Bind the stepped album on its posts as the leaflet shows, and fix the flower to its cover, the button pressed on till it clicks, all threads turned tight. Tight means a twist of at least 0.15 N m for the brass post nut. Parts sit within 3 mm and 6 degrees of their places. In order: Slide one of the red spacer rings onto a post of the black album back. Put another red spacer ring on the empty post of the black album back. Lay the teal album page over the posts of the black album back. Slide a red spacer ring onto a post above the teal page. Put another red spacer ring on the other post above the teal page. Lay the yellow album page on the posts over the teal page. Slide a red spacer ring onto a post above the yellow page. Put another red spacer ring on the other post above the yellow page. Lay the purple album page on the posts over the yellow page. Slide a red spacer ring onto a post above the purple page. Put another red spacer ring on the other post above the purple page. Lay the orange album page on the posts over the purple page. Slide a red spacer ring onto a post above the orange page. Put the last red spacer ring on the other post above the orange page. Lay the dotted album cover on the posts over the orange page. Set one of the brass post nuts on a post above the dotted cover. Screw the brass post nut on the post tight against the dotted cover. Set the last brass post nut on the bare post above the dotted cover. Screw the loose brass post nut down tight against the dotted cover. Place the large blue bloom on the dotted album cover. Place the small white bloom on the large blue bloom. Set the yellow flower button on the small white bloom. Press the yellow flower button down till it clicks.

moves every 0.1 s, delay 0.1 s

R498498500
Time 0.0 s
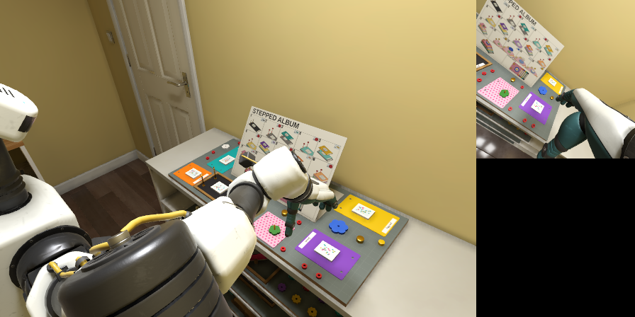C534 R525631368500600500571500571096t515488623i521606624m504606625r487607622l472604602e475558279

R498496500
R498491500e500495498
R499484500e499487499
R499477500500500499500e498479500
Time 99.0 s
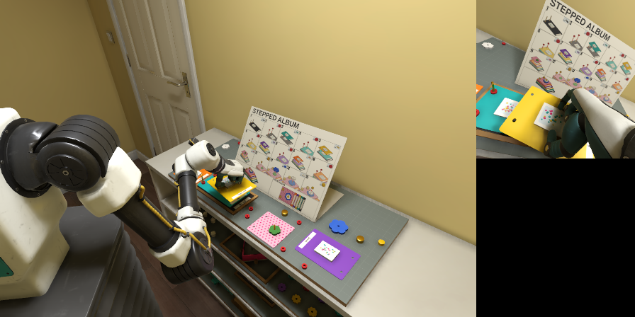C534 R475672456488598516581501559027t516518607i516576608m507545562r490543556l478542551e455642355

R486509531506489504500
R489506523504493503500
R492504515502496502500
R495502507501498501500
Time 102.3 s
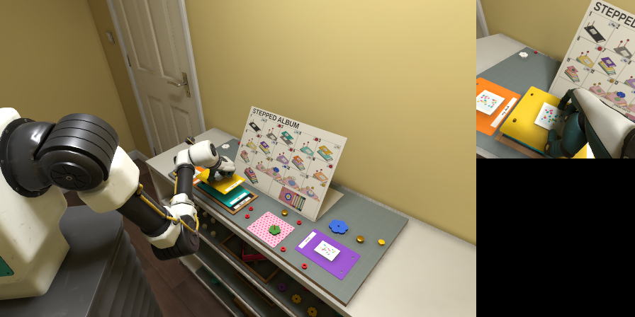C534 R464679473477596516573506568027t516519607i516577608m507545562r490543556l478542551e447642368

R500504500
R499504499
R499504499
R499503499
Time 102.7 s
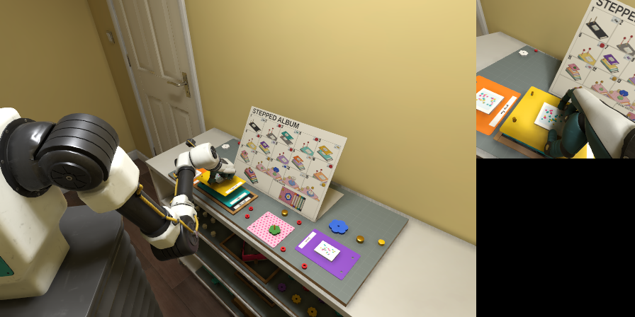C534 R464681473477596516573506568027t516519607i516577608m507545562r490543556l478542551e446642368

R499503499
R499504499
R499504500
R499504500
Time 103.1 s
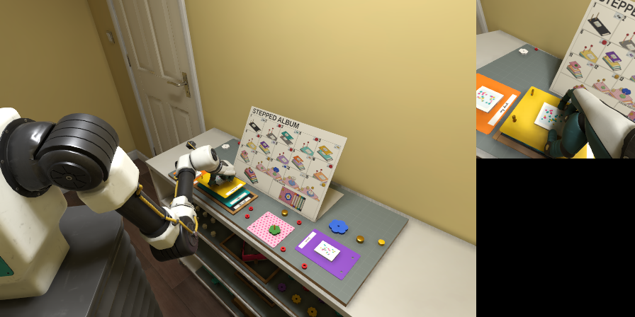C534 R464684473477596516573506568027t516519607i516577608m507545562r490543556l478542551e446643368

R499503500
R499503499
R499504499
R499504499
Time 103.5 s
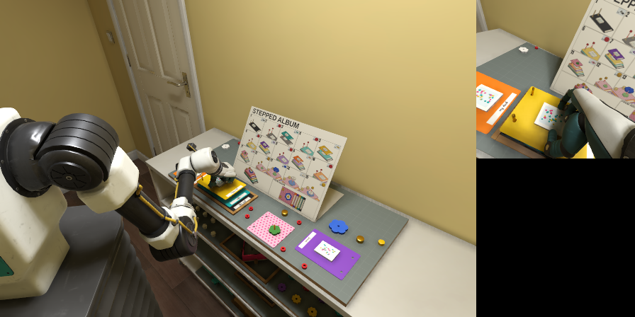C534 R464686473477596516573506568027t516519607i516577608m507545562r490543556l478542551e445643368

R499504499
R499504499
R499504499
R499502500
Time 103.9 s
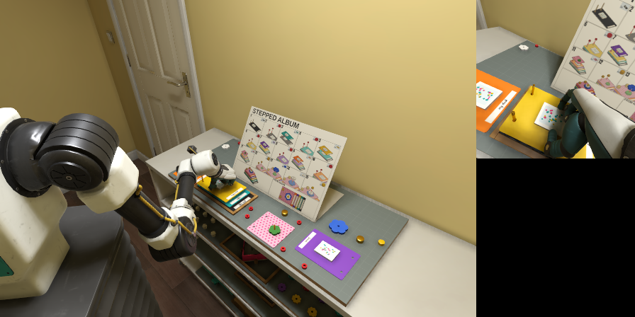C534 R464688473477596516573506568027t516519607i516577608m507545562r490543556l478542551e445643368

R499498499
hold
hold
hold
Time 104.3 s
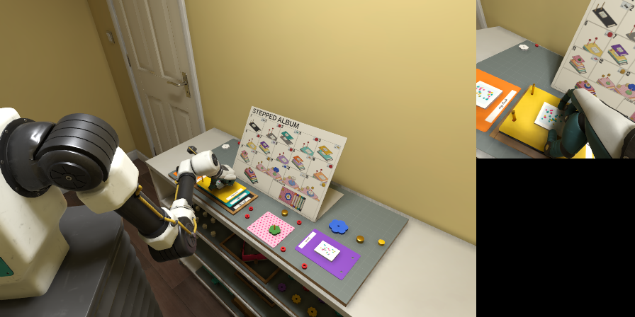C534 R464688473477596516573506568027t516519607i516577608m507545562r490543556l478542551e445643368

hold
R499498500
hold
R499497500t500503499i500496499
R499495500t500499500i500501500
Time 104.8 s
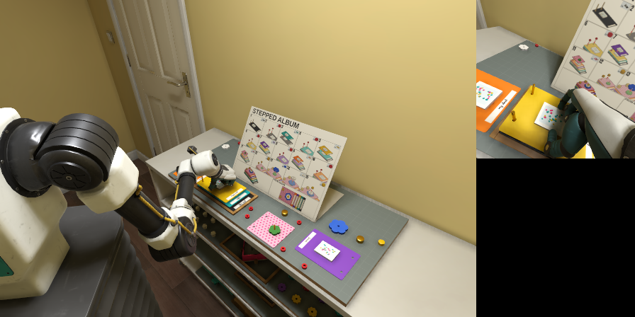C534 R464688473477596516573506568027t516519607i516577608m507545562r490543556l478542551e445643368

Rt499498501i500502500
R500496499t499496503i499505503
Rt499496504m500500501
Ri499502502m500499505r500499502l500500503
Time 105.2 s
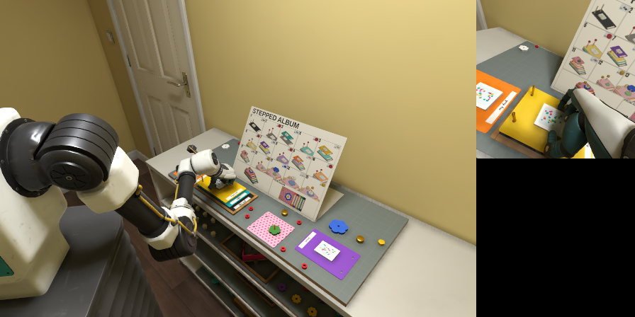C534 R464687473477596516573506568032t515516609i516580610m507545562r490543556l478542551e445643368

Rt500498501m500499506r500498506l501498505
Rm500500506r500498504l500499503
Rm499500506r500498506l501498504
R499497500m499500505r500499505l501499504
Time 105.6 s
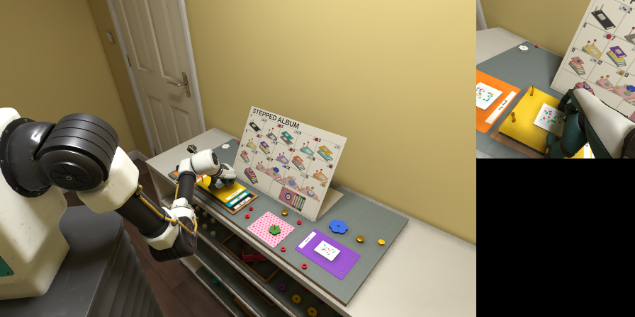C534 R465687473477596516573506568034t515514611i515581611m507544568r490541560l478540555e445643368

R499491500m500499504r500499505l501499503
R499483500r500500502l500500502
R499476499m500500501r500500501l500500501
R501474498
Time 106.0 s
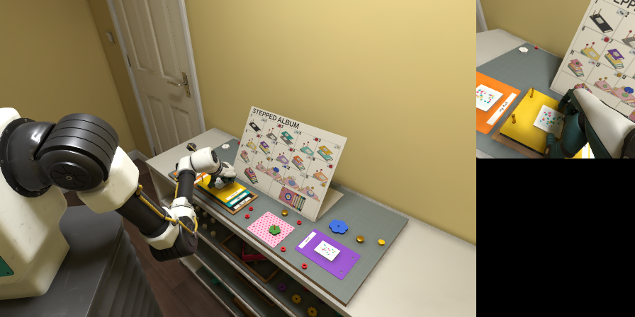C534 R464684473477596516573506568034t515513610i515581611m506543574r490540565l478539559e446643368

R507479494499503499500
R516488487499506499500
R527496479499511498500
R537500472498516497500
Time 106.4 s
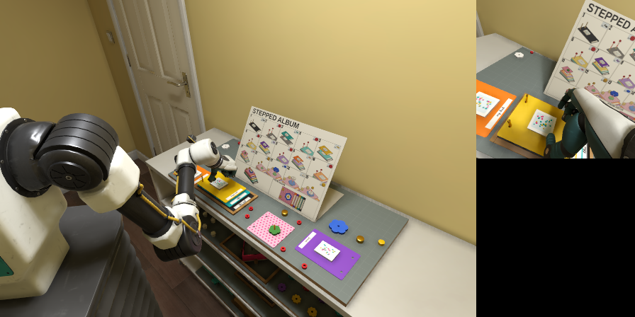C534 R468676470478596516576506565034t515513610i515581611m506544574r490540566l478539559e449642367

R544502467496523497500
R546503465495527496500
R547504466495529496500
R545504467494529496500
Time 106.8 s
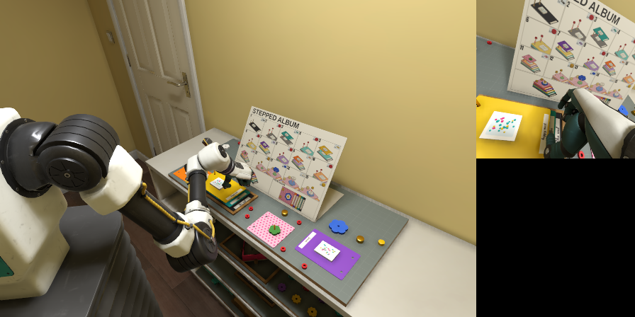C534 R488678455489598517594505535034t515513610i515581611m506544574r490540566l478539559e461640357

R544504468494529497500
R544504468493529497500
R545505468493529498500
R546505468493529499500
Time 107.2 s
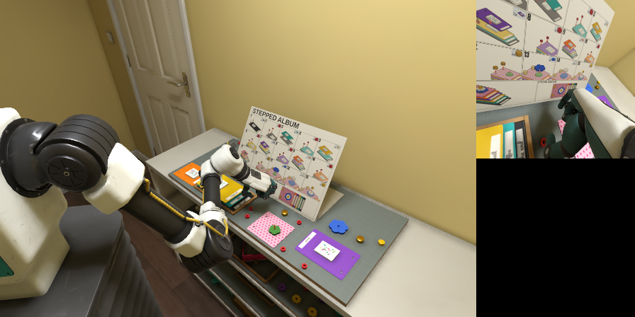C534 R506680440498599511600503493034t515513610i515581611m506544574r490540566l478539559e470635357

R547504468494527500500
R544503469494523500500
R538503473495518500500
R529502479497513500500
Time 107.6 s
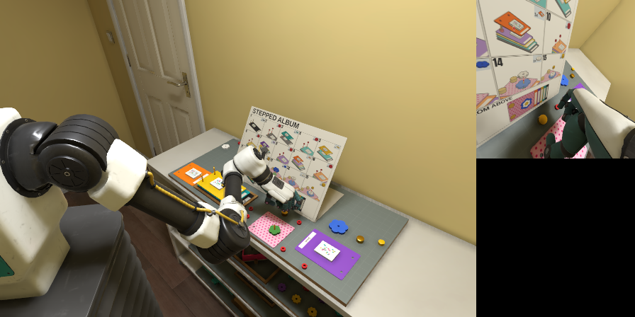C534 R525683426500600503591501458034t515513610i515581611m506544574r490540566l478539559e480628358

R520500485498508500500
R513499489499505500500
R506499494
hold
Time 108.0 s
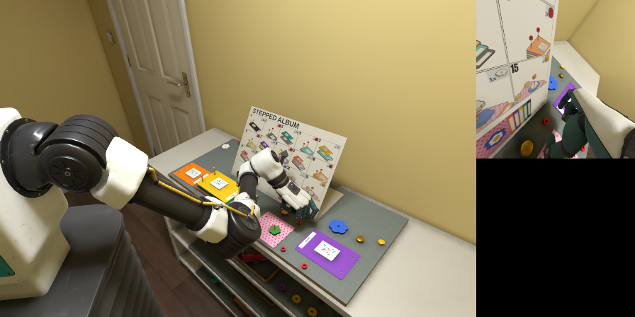C534 R533684421500600501586500448034t515513610i515581611m506544574r490540566l478539559e483626357

hold
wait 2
R499500500t501505496i502492496
R499503501t502511496i502488497
R499507501499500500500t501510497i501489498
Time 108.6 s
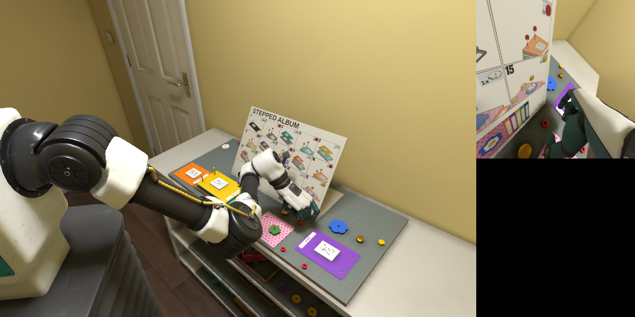C534 R533684420500600500585500448032t516514610i515579610m506544574r490540566l478539559e483626357

R499510501t500506499
R499512501t500501500i501496500
R499512500t500499500
R499510500t500501500
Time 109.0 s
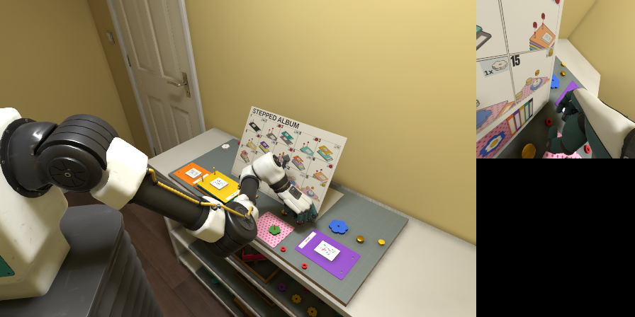C534 R533688421500600499585500448017t517524607i517568608m506544574r490540566l478539559e481628359

R499508500t501504500
R499506500t500502499i500497499
R499505499t501505498i501494497m500500497r500500498l501500498
R499504500t500501500i500501500m501500500r500500501l501500500
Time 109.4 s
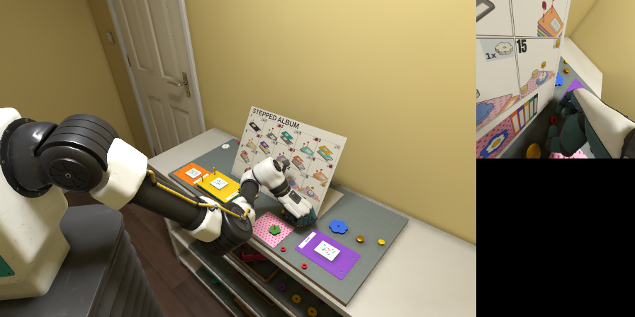C534 R533693421500600499585500448013t517526606i518565608m506544574r490540566l478539559e478629361

R499503500m500500501r500500501
R499502499i499503501r500500501l500500501
hold
R499500499
